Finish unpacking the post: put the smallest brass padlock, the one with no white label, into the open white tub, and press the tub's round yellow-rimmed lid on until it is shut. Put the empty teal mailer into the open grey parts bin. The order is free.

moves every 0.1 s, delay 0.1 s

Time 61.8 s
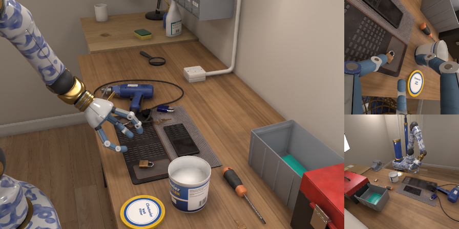C532 R467650458574567488519463409060t500462646i533519647m467519646e407540419

R501521500
R501511500
hold
hold
hold
R506505499500499500500i499499500m501500500
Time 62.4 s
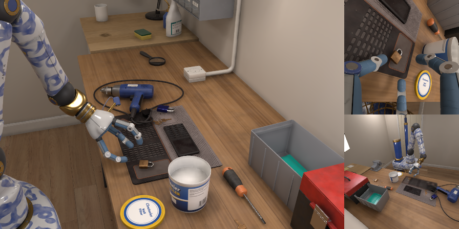C532 R467658458573567487518462409060t500462646i533519647m467519646e411544428

R513510498500498500500t500505499i493496498m507496498
R519515497500497500500t500501500i498499500m502499500
R520518496501496500500t500503500i495498499m504498499
R517517496t500509498i488493497m511494497
R512514498500498500500t500501500i498499500m502499500e514508507
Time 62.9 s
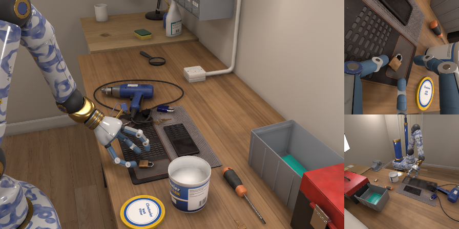C532 R474663457574567490522463410053t500464646i529517646m471517646e415547432

R509511499t500498501i505502501m496502502e513507506
R508510499t500499501i502501502m498501502
R504507499t500502501i498499501m502499501
R502507499t500501502
R501508498t500501502i496498500m503497500
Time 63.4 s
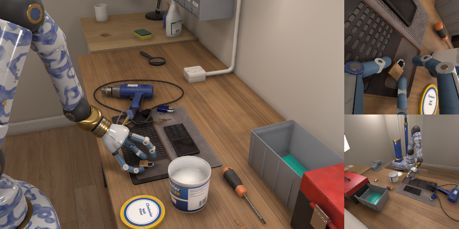C532 R478668457574567492524463410044t500471645i526515646m475516646e420550435

R501508497t500501502i496498500m503496500
Rt500501502i496498500
Rt500501502i496498500m503496500
Rt500501502i496497500m498499500
Rt500497501i496497500
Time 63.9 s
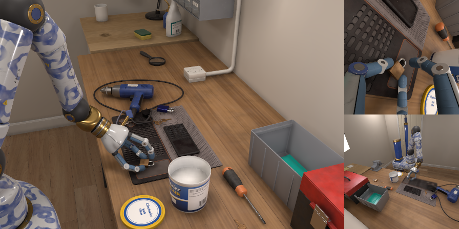C532 R478669457574567493524465409033t500475645i520512647m479514646e420551436

Ri496497500
Ri496498500
Rt500496502i496498500
R502506495i495498500
R502501495t500496502i495498500
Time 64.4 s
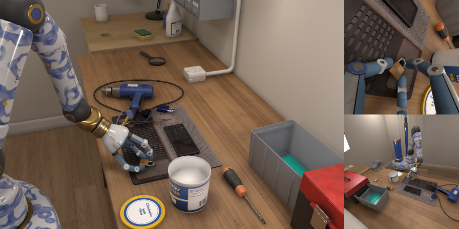C532 R478669457574567493523465409029t500474645i515508647m479513646e420551436

R502494496i495497500
R504485497i495497500
R505477501i495497500
R507474502i495497499
R509475503t500503499i496498497m503498499
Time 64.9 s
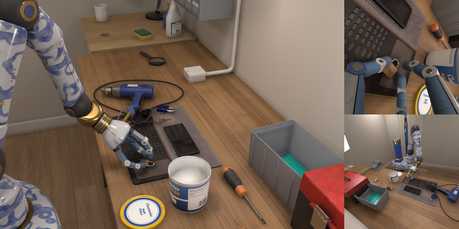C532 R479663456574567492523463410028t500470647i508505647m477514646e418547431

R508480502t500510497i489494493m512493496
R505486502t500504500i499499500m503498500
R503493501t500502501m501499501
Rt500501502i504502504m500500503
Rt500503501m502499501
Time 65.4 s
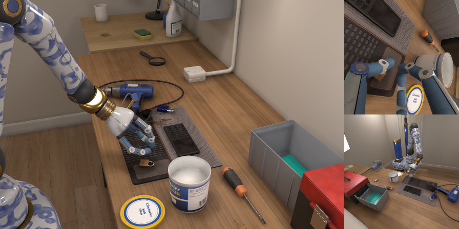C532 R482654457574567491523463410015t500476646i502501645m482510645e414544425

Rt500505500m504498500
R500500501t500506500m505497500
Rt500505500
Rt500505500m504497500
Rt500505500m505497500
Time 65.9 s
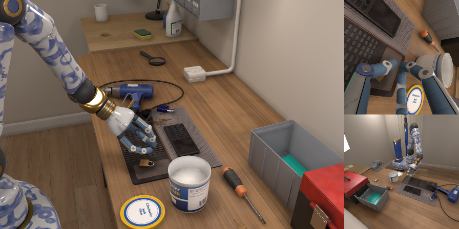C532 R483654458574567491523463410009t500483647i504502647m487508647e414544425

Rt500505500m505497500
Rt500505500m505497500
Rt500501500i505503500m500500499
R500499500501498501500t500494500i510506500m494504499
R501499500502495502500t500488499i514509499m489507499
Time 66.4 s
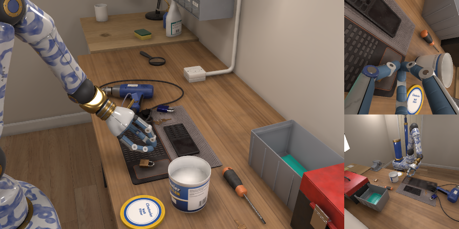C532 R483654458574567491523463410002t500489647i505503647m491505647e414544425

R502499500504491504500t500484500i517510500m485509500
R503499501505487505500t500483500i517510500m484509500
R503498501505485506500t500484500i516509500m485508500
R503498502505484507500t500490500
R503498502505482507500
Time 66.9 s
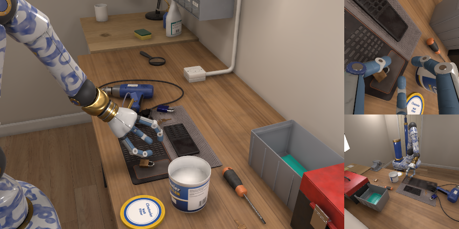C532 R483654458569572508541470414048t500467647i527516647m473516646e413541417

R502499501504482508500i502501500
R501499500502482509500
R501499501501482509500
R501499500498483509500
R501499500496484510500
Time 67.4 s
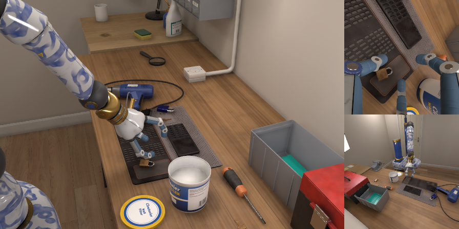C532 R484654460551580532570483430060t500462647i533519646m467519646e413539408

R499500501494484510500
R498500500492485509500
R496501500490486509500
R496501499488487509500
R496501498487487508500
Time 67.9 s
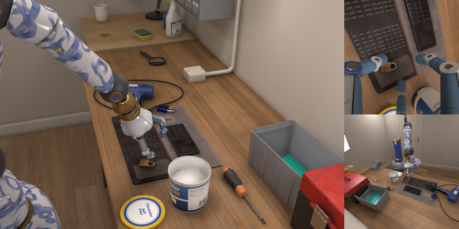C532 R482654459528591532588489454060t500462647i533519646m467519646e417540406

R496501498487488508500
R495502499487488508500
R496502499486488508500
R496502499487489507500
R496502499489490507500
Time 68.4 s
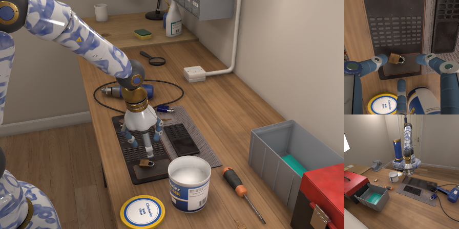C532 R479655458509599513597494477060t500462647i533519646m467519646e423542412

R496501499492492505500
R498501500494495504500
hold
R500500500499499501500
hold
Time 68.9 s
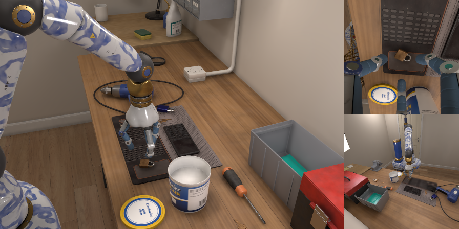C532 R478656457500600500599500489060t500462647i533519646m467519646e427545416

hold
R500508500t500502500i499499500m501500500
R500516499i498499500m503499500
R499524498t500507498i492495498m508496498e512507504
R499526498t500501500i499500500m501499500e514508504
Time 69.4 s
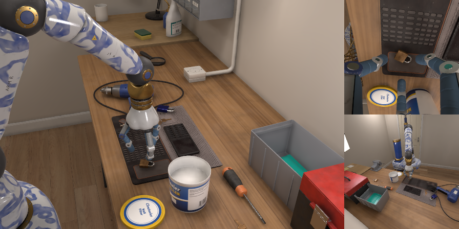C532 R478659457500600500599500490058t500463647i532518646m468519646e428546417

R499524498t500506499i494496499m506496499
R500518500t500498501i502501501m498501501
R500515500
R500512499i503502501
R500507500
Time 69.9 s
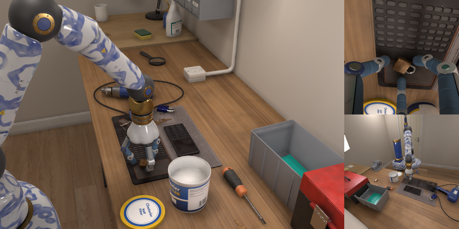C532 R478670456500600500599500490051t500466646i529516646m471516646e434550419

Rt500506501i496498501m504498501
Rt500511501i491495501m509495501
Rt500512500i490495501
Rt500515499i488493500m511493500
R501508499t500507498i495496498m503498499
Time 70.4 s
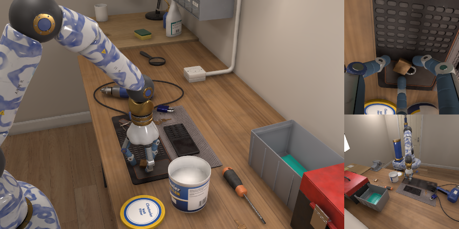C532 R477670457499600501600501490043t500469648i526516648m476514647e434550419

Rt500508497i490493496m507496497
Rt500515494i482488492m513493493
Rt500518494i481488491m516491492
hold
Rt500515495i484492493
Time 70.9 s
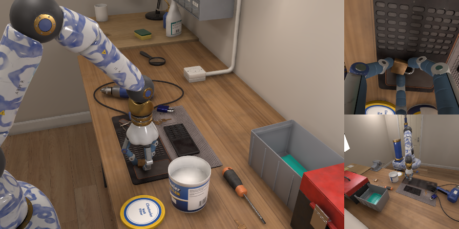C532 R477670457499600501599501490029t500475646i520510645m481508645e434550419

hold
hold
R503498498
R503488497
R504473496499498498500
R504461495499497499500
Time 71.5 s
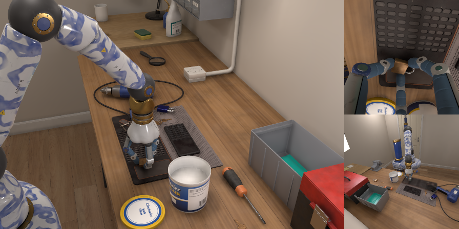C532 R478667456499600500599501490022t500480646i517511645m486507644e433549419

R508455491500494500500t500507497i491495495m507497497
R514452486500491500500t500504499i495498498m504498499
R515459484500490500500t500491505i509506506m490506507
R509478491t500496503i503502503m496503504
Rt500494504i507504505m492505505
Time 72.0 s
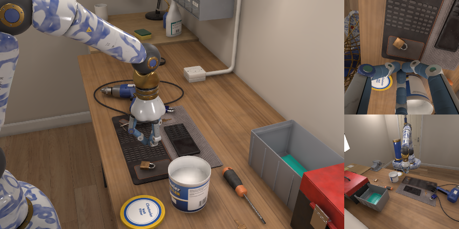C532 R483645450500600501600500503008t500486644i510506643m490505643e424543411

Rt500501500i499499500m502500500
Rt500498501i503502502m497502502
R500500500
Rt500495501i506504501m494503501
R499503501500501500500t500490501i509506501m490506501
R498507501t500486500i513507500m487508500
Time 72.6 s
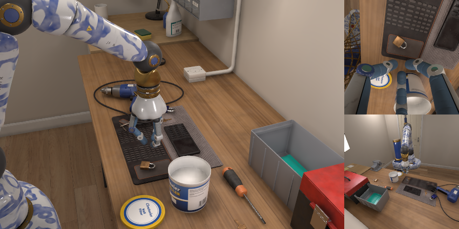C532 R483645450500600500600500503018t500482646i515508646m486508646e424543411

R497510502500502500500t500486500i513507500m487508500
R497513503500503500500
R496516504500504500500
R495518504500505500500
R495519505500505500500
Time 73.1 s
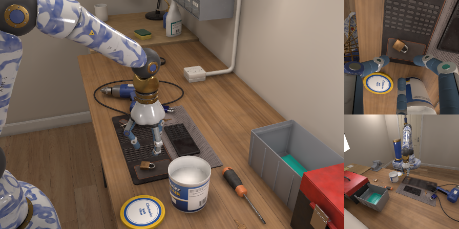C532 R482651452500600500600500498052t500466647i529517646m471517646e426544412

R496518504500504500500
R496515504500503500500
R497512503500503499500
R498509502
R498506501500502500500
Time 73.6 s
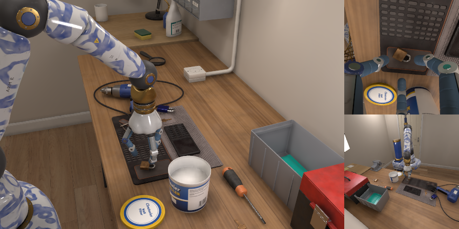C532 R480659454500600500600500491054t500465647i530517646m470518646e429546416

hold
R500501500
hold
hold
R500507500
R501515499
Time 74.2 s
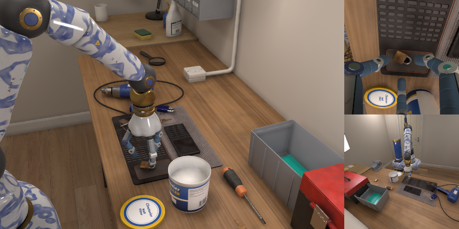C532 R479661454500600500599500489054t500465647i530517646m470518646e429546417

R501519499
R501517499
R500515499
R500513500
R500508500
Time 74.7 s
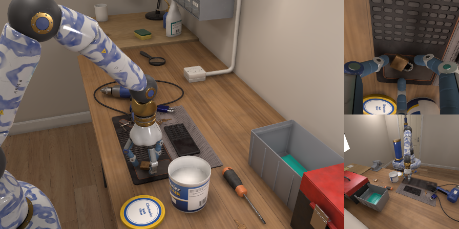C532 R480669454500600500599500489054t500465647i530517646m470518646e434549419

Rt500503500i499500501m502499500
Rt500508500i494497501m507496500
Rt500511500i491495501m509494500
Rt500512500m510494500
Rt500513499i490494500m510494500
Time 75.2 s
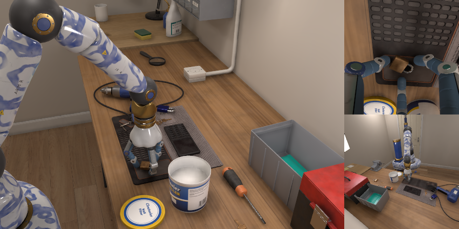C532 R480670454500600501599500490046t500469647i528517646m475515646e434550419

Rt500500499i490494500m510494500
Ri489493500m506497500
Ri489494500m501500500
Ri488494500m498501500
Rt500502500i494498498m504498499
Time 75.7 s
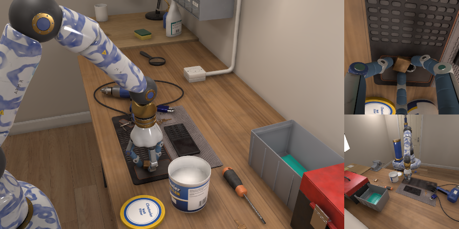C532 R481670454502600502599499489033t500473646i525514648m484509647e434549419

Rt500508498i487493495m512493495
Rt500513495i480489490m518490490
Rt500513495i477488490m518490489
hold
Rm515492491
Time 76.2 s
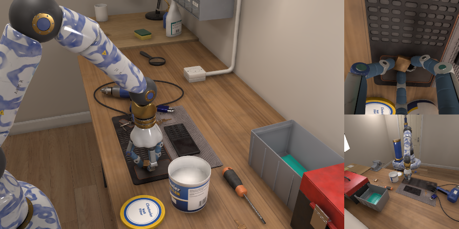C532 R481670454502600502599499489026t500478645i525513646m489506645e434549419

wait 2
Rm515493491
R498505498
R498503498
R498502498
R498501498
R498499498
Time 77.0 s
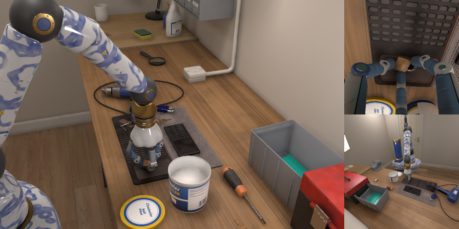C532 R480670454501600501599499489025t500479645i525513646m489505644e434549419

R498497499
R499494499
R500492500t500510495i481488491m515495492
R500490500
R500489500
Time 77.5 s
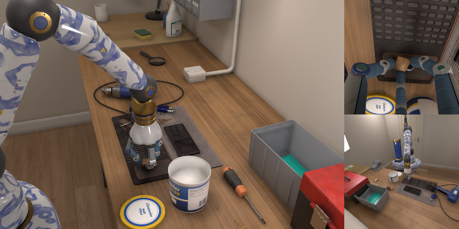C532 R480667454500600500599500489024t500478645i523513647m489504644e433549419

R500491500
hold
R500499500
Rm514496493
hold
R500496500
R500490500
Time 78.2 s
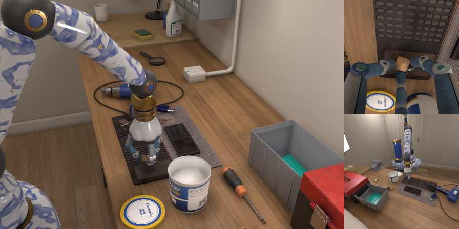C532 R480665454500600500599500489024t500478645i523512647m489504644e431547418

R501483500i480488490
R501477498500499500500
R504472496500497500500
R507467492500495500500
R512464488500493500500
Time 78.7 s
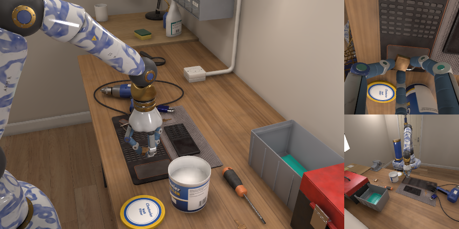C532 R481655453500600500600500491024t500478645i524512647m490504644e427545415

R516463483500490500500
R520465479500487501500
R524470475500486500500e503499487
R528478471499487500500
R530486469499487500500i480487489m513497493
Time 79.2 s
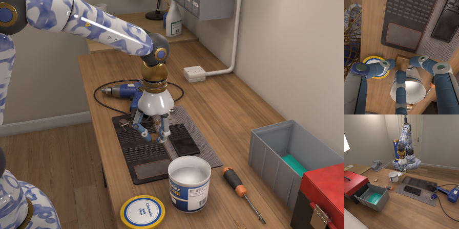C532 R490637444500600501599500511024t500478645i524512647m490504644e424542408

R529493470500487500500
R527497471500489500500
R524500474499491500500
R520501478499492500500
R516501484500494499500
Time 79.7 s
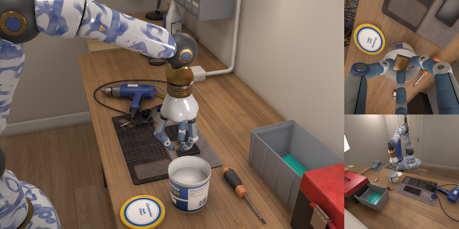C532 R504633428500600500595500531024t500478645i524512647m490504644e431545405

R511500488500496499500
R507500493500497500500
R503500497m512497494
hold
hold
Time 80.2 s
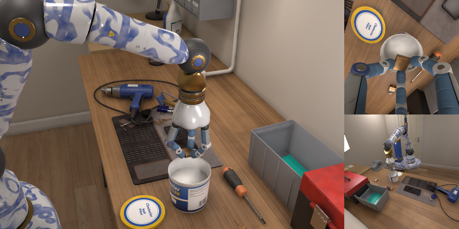C532 R510633423500600500592500538024t500478645i524512647m490504644e435546403

R500507500
R500514500
R499522500
R499526499
R500526499500500499500
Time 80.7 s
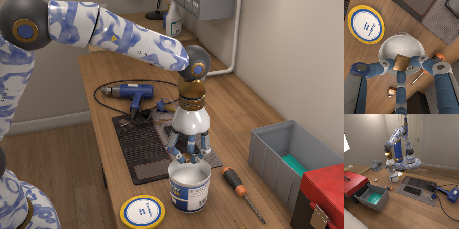C532 R510639423499600500592500538024t500478645i524512647m490504644e436547404

R500524500
R499519500
R500515500t500508496i484490492m509498496
R500509500t500503499i495496498m503499499
Rt500499500i501500500m499500500
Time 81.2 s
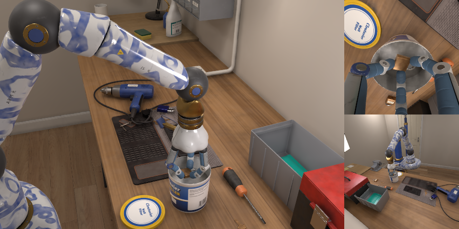C532 R510650422500600500592500538024t500478645i524512647m490505644e440550405

Rt500499500i501501500m499501500
Rt500495501i504503501m494504501
Rt500495501i503503500m487508502
Rt500497501i501502500
Rm492505501
